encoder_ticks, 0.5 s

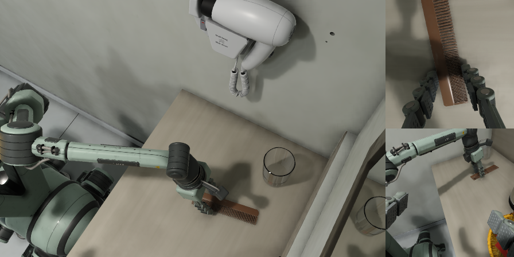R joints 97 47 -35 94 -55 89 14, 462 -117 288, 15 87 -47, 86 -35 -37, 116. L joints 137 -24 140 73 46 69 -16, 681 236 22, 24 5 -97, 20 -98 0, 39. Torso joints 150. Camera 863 12 1050, -29 33 -90, 85 51 -8
3156,2582,1654,3112,1424,3063,2204,116,3604,1778,3640,2873,2572,2838,1869,39,150

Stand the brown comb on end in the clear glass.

3156,2582,1654,3112,1424,3063,2204,116,3591,1796,3605,2754,2500,2937,1844,29,150
